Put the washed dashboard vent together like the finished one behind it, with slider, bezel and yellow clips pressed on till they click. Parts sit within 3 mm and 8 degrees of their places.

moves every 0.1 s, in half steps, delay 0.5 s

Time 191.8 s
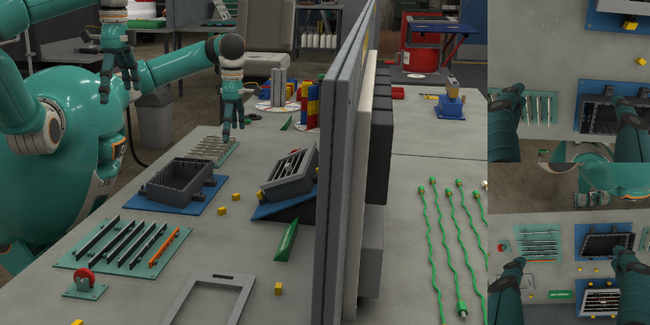C519 R430561561501600500522500598126t500425646i512574647m488574647e374527517 L492605633500600500479500402126t500575645i512426647m488426647e480558705

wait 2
R500500496
R502500492500502498500
R502500486500504496500e490504496
R502500480502506496500e486506496
R503500474502506496500e486508492
R505500468502506496500e484510490
R505500462502508494500e482512488
R505502458502510494500e482516486
R505504456502510494500e480520484
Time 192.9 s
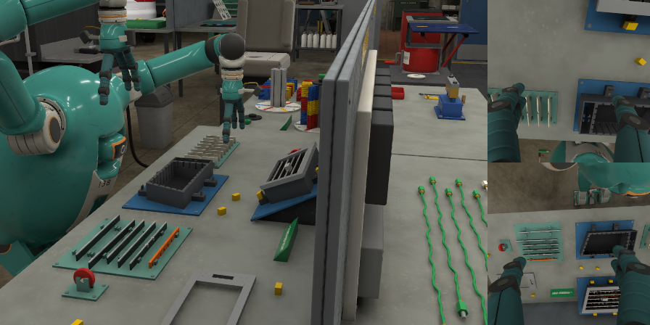C519 R431561558503600501525499597126t500425646i512574647m488574647e372528516 L492605633500600500479500402126t500575645i512426647m488426647e480558705

R505506452502508494500e480522484
R505508450504508494500e480524482
R505512448504510494500e480526480
R505518446504508494500e483530478
R505522446504506496500e487532478
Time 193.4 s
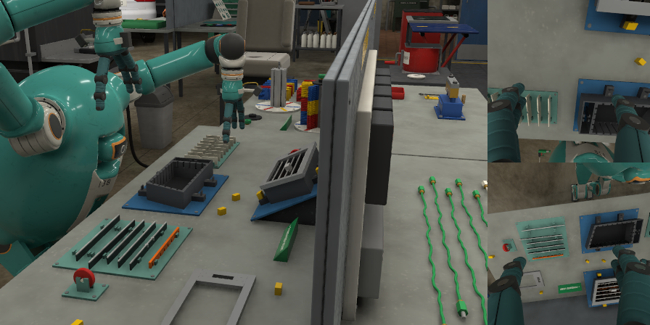C519 R432561547508600503532495595126t500425646i512574647m488574647e367532512 L492605633500600500479500402126t500575645i512426647m488426647e480558705

R507524448506506496500e491532478
R509528450506506498500
R511532454504504498500e501534478
R513536458504502500500e505534478
R515538462e509534478
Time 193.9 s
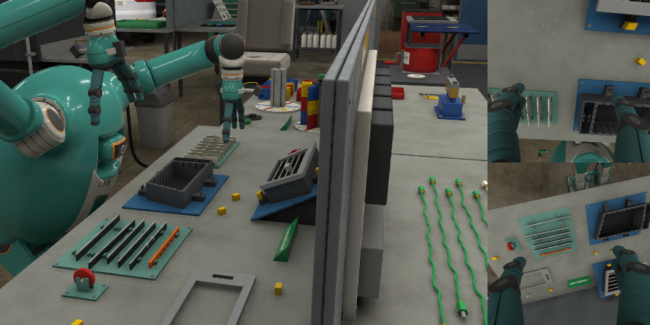C519 R434566531514599507539488591126t500425646i512574647m488574647e363540506 L492605633500600500479500402126t500575645i512426647m488426647e480558705

R517540466502498502500e512532480
R519542472502496502500e516532480
R521542476502496502500e518528482
R520540482500494504500e522524485
R522540485498494504500e526522487
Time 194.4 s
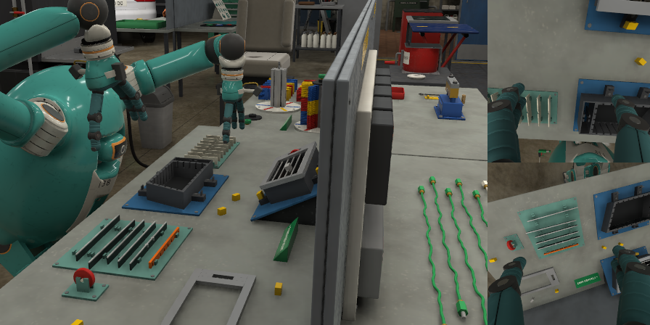C519 R438574520515598512542483589126t500425646i512574647m488574647e363550500 L492605633500600500479500402126t500575645i512426647m488426647e480558705

R522538489498492504500e526518489
R522534493496492506500e528514491
R522532495494492506500
R520530496494492504500
R518526498494492504500
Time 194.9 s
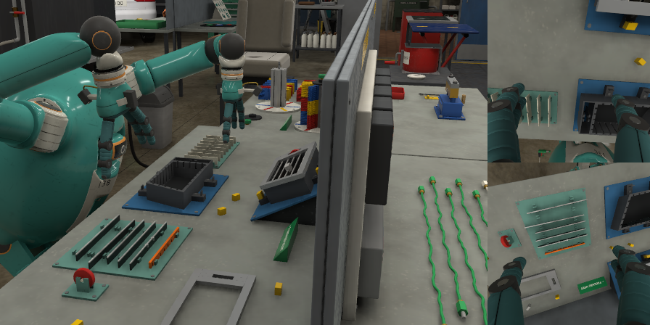C519 R444587514511598513537484591126t500425646i512574647m488574647e369557496 L492605633500600500479500402126t500575645i512426647m488426647e480558705

R516524498494490506500
R516520498494492504500e522500501
R514518498494492504500e518496502
R512514498492492504500e516494502
R510512498492494504500e516494502
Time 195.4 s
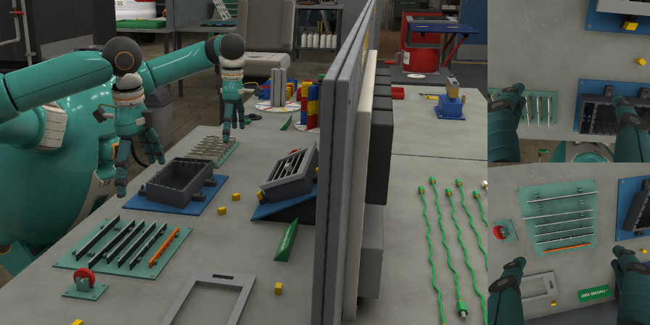C519 R449595513505599509530490595126t500425646i512574647m488574647e376560494 L492605633500600500479500402126t500575645i512426647m488426647e480558705

R508508498494496502500
R506508498496496502500
R504506498496498502500
R504504500498498502500
hold
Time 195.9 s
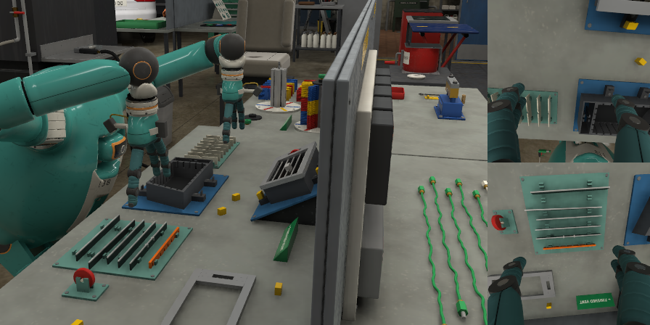C519 R452599512501600503524497597126t500425646i512574647m488574647e381559494 L492605633500600500479500402126t500575645i512426647m488426647e480558705

hold
hold
R514500498500484500500t500507500i500493500m500493500 L506500512t500492500i500508500m500508500
R530500499500464500500t500512500i500488500m500488500 L513500528502500500500t500488500i500512500m500512500
R548500499500450500500t500511500i500489500m500489500e542488507 L527500553t500489500i500511500m500511500
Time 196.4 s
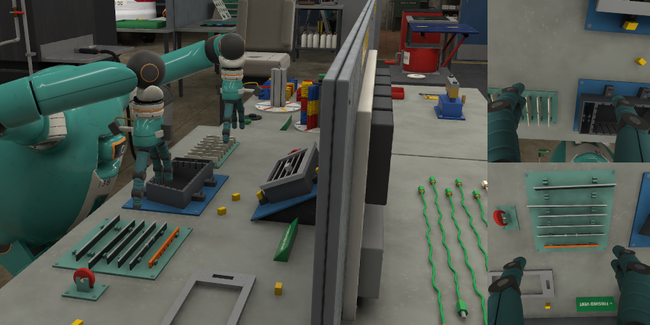C519 R454600512500600500522500598126t500425646i512574647m488574647e383559494 L492605633500600500479500402126t500575645i512426647m488426647e480558705

R562500500502440500500t500509499i500490499m500490499 L536502573502500500500t500491499i500511499m500511499
R568498500502434500500t500507500i500489500m500489500 L538508583504500498500t500493500i500511500m500511500
R568502498502434500500t500506500i500489500m500489500 L538516579t500494500i500511500m500511500
R568500498502434500500t500506500i500488500m500488500 L532538567504500500500t500494500i500512500m500512500
R568502500502434500500t500507500i500489500m500489500 L525558551504500500500t500493500i500512500m500512500
